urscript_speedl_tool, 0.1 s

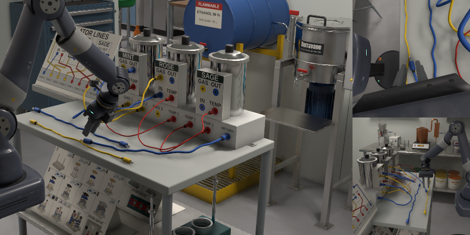R -270 657 1786, -46 85 27, 50 0 86, 25. Base. Camera 703, 1 32 95, 100 -2 0

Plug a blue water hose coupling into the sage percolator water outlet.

speedl(in_tool([-0.012, -0.001, 0.008, 0.00, 0.00, 0.00]), a=5)
rq_move(203)
set_base([0.000, 0.000, 0.00])
